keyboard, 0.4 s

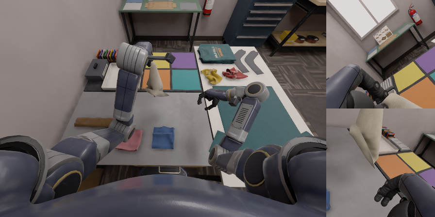R 223 531 325, -30 95 -13, -62 -9 78, 31, tips 15 24 124, 24 70 125, 6 70 125, -10 40 66, -21 39 59. L -65 342 442, 0 93 38, 0 38 -93, 0, tips 15 -37 125, 26 -48 125, 8 -49 126, -10 -43 56, -22 -42 51. Base. Head 0 60. Camera 1530, 0 87 50, 100 0 0

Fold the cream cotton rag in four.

R> a42 f2 w37 k2 q3 j8 x1
